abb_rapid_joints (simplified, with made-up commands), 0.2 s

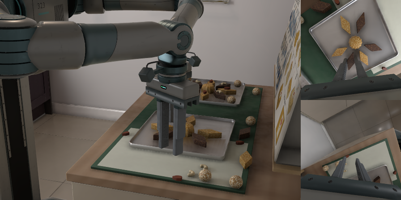R joints 90 50 -93 104 -91 87 -4, 602 -291 94, 0 0 -100, -85 53 0, 38. L joints 91 19 -103 108 87 -78 68, 529 17 42, 0 0 -100, -37 -93 0, 29. Torso joints 657. Base. Camera 816 -1118 518, -29 90 -34, 95 31 0
T_ROB_R: MoveAbsJ [90.5,49.6,-93.3,103.8,-90.7,86.6,-3.7], v10, fine, tool0;
T_ROB_R: g_MoveTo 38.1;
T_ROB_L: MoveAbsJ [91.4,18.6,-102.8,107.7,87.1,-77.9,67.7], v10, fine, tool0;
T_ROB_L: g_MoveTo 29.1;
Set_torso [657.0];
Set_base [0.0,0.0,0.0];

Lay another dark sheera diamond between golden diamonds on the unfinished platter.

T_ROB_L: MoveAbsJ [91.4,18.8,-102.8,107.9,87.1,-77.9,67.6], v10, fine, tool0;
T_ROB_L: g_MoveTo 27.1;
